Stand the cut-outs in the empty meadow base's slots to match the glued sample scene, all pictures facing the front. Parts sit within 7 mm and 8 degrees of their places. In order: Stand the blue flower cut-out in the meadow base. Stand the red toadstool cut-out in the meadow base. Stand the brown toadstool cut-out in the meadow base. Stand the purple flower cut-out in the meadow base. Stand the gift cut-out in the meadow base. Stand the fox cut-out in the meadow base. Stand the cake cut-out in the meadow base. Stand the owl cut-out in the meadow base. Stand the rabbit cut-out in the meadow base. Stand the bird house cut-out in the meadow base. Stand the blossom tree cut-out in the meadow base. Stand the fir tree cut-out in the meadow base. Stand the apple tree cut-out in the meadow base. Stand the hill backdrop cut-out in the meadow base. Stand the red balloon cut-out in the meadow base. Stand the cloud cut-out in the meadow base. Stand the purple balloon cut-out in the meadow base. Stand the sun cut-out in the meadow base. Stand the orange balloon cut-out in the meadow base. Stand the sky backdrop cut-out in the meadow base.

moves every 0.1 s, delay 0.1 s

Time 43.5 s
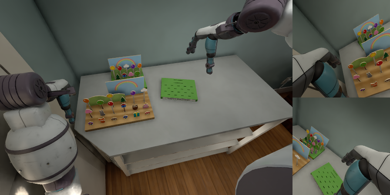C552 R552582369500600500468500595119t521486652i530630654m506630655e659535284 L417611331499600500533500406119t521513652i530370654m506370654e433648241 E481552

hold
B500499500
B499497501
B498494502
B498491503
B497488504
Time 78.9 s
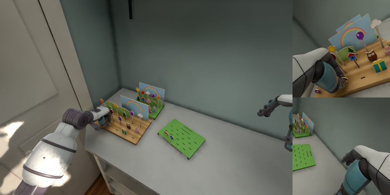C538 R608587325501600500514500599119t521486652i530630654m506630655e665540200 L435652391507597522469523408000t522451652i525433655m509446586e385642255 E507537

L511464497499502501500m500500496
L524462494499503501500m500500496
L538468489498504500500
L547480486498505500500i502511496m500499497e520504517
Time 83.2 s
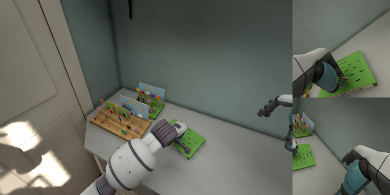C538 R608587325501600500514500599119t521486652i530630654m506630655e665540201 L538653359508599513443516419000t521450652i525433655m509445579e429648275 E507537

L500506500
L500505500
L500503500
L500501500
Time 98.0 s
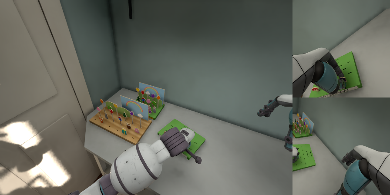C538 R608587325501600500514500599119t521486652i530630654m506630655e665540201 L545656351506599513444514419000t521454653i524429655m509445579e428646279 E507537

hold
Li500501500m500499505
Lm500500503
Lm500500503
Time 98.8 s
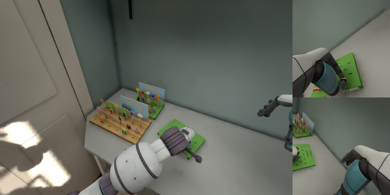C538 R608587325501600500514500599119t521486652i530630654m506630655e665540201 L545654351506599513444514419002t521458653i524426655m509446592e428646279 E507537

L481481506499498501500
L467487511496497502500
L457491515493496504500e478489512
L451493518489495506500e479485518
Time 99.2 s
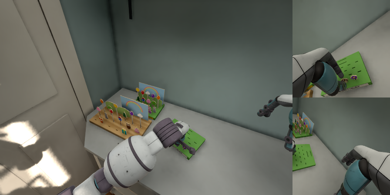C538 R608587325500600500514500599119t521486652i530630654m506630655e665540201 L535647355504599510446511417002t521458653i524426655m509446593e425644282 E507537

L450492519487495508500
L450493518487495508500
L450492518490495506500
L449492517493495503500
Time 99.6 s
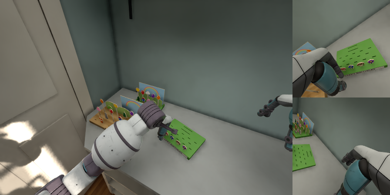C538 R608587325500600500514500599119t521486652i530630654m506630655e665540200 L514644361495600493452492413002t521458653i524426655m509446593e416638289 E507537

L448491516498496501500
L447492515504496498500
L447493514509495496500
L447493513512495495500
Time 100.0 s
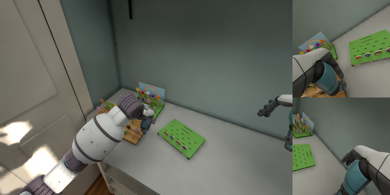C538 R608587325500600500514500599119t521486652i530630654m506630655e665540200 L492640368496600493458492410002t521458653i524426655m509446593e403634288 E507537

L448492513513495495500
L449493513511495495500
L453497513508496496500
L460504512505497498500
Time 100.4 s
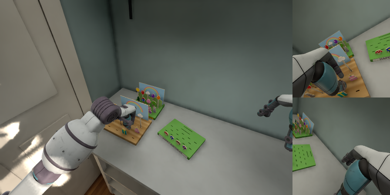C538 R608587325500600500514500599119t521486652i530630654m506630655e665541201 L471637375503599510464510407002t521458653i524426655m509446593e385633275 E507537

L471511509502497500500
L484516505
L494515502500499500500e495500493
L498509500
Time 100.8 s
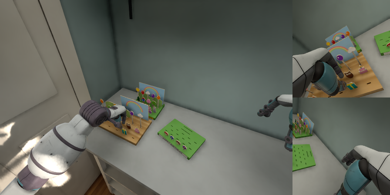C538 R608587325500600500514500599119t521486652i530630654m506630655e665540200 L460642378504599512467513407002t521458653i524426655m509446593e377632268 E507537

hold
hold
hold
L503505499
L505511499
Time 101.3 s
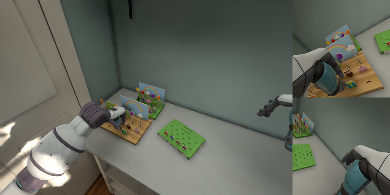C538 R608587325501600500514500599119t521486652i530630654m506630655e665540201 L460643378504599513467513406002t521458653i524426655m509446593e376632267 E507537

L505517498
L503518499500501500500
L502516499
L501512500
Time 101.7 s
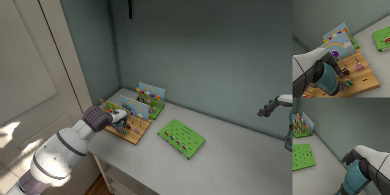C538 R608587325501600500514500599119t521486652i530630654m506630655e665540200 L462649377504599512467513407002t521458653i524426655m509446593e377633265 E507537

L500507500
L500503500
hold
hold
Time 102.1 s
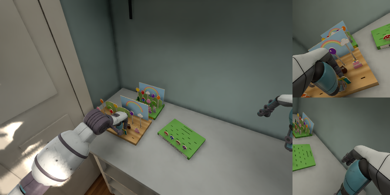C538 R608587325501600500514500599119t521486652i530630654m506630655e665540200 L462652377504599512466513407002t521458653i524426655m509446593e378634264 E507537

Lt500499500i500502500
Lt500495500i501505500
Li501505500
Lt500495500i501506500
Lt500496500i500505500
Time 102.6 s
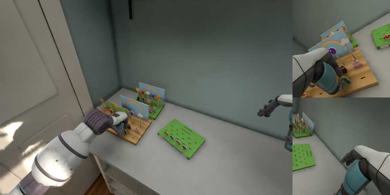C538 R608587325501600500514500599119t521486652i530630654m506630655e665540200 L462652377504599512466513407000t521455653i524429655m509446593e378634263 E507537

Lt500496500i500505500
Lt500499499i500503499
L500500500t501494498i502507497m500500498
Lt501489496i502511496m500501496
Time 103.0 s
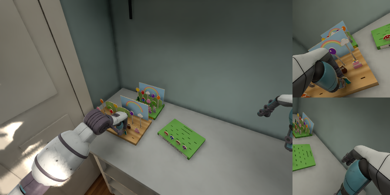C538 R608587325501600500514500599119t521486652i530630654m506630655e665540201 L462652377504599512466513407000t521453654i525433656m509446593e378634264 E507537

Lt502486496i502510496
Li501508496m500500496
Lt501487496m500500496
Lm500500496
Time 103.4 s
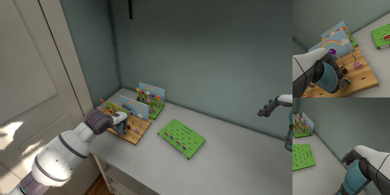C538 R608587325501600500514500599119t521486652i530630654m506630655e665540200 L462652377504599512466513407000t521454653i525436655m509446588e378634264 E507537

Lm500500496
L500499500
L500492500t502487496m500500496
L500484500
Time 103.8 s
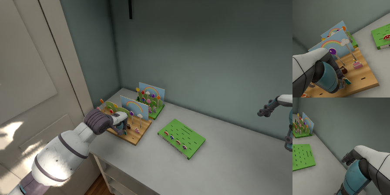C538 R608587325501600500514500599119t521486652i530630654m506630655e665540200 L462652377504599512466513407000t521454654i525436655m509446583e378634264 E507537

L501474500500501500500i501507497m500499497
L505468500500502500500
L517463501500503501500
L531466500499505501500i501507497m500499499
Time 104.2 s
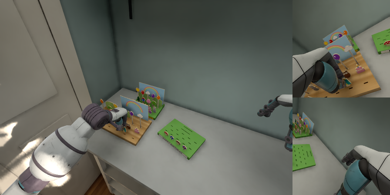C538 R608587325501600500514500599119t521486652i530630654m506630655e665540201 L463642377505599513465514407000t521454654i525436655m509445580e377632268 E507537

L544476500499506500500
L551489499500506500500
L555500499500506500500
L555504499500506500500
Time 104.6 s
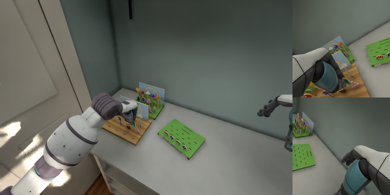C538 R608587325501600500514500599119t521486652i530630654m506630655e665539200 L479632377505599512458513410000t521454654i525436655m509444579e388632279 E507537

L555506499500506500500
L555507499500507500500
L555507499500507499500
L555507499501506499500
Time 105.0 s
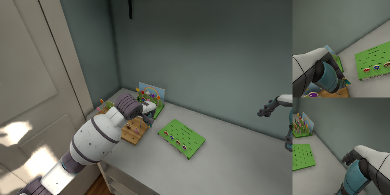C538 R608587325501600500514500599119t521486652i530630654m506630655e665539201 L502635376505599511450512414000t521454654i525436655m509444579e404635287 E507537

L553507498501506500500
L549508498500506500500
L539513499500505499500
L528519499500503499500
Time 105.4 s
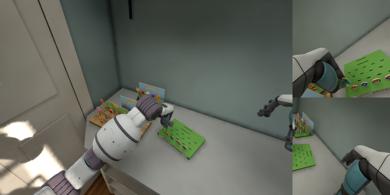C538 R608587325501600500514500599119t521486652i530630654m506630655e665539201 L524638376506599510443512419000t521454654i525436655m509444579e420636292 E507537

L515519499e506503497
L505516500501501499500
L500509501
hold
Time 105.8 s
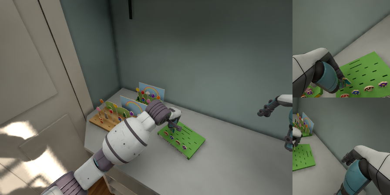C538 R608587325501600500514500599119t521486652i530630654m506630655e665540201 L532645376507599510440512421000t521454654i525436655m509444579e424637292 E507537

L500500500500500500500
hold
Lt503486495i501506497
L500502501498499501500
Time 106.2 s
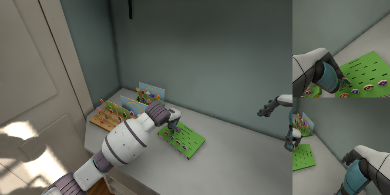C538 R608587325501600500514500599119t521486652i530630654m506630655e665540201 L532646376507599510440513421000t521454654i525436655m509444579e424637291 E507537

L500504502497498502500
L501506502497498502500
L501507501498498501500
hold
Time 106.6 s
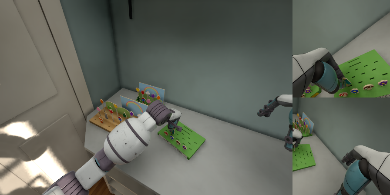C538 R608587325501600500514500599119t521486652i530630654m506630655e665540201 L532648376505600507441509419000t521454653i525436655m509444579e425637292 E507537

L500501500499500500500
hold
hold
hold
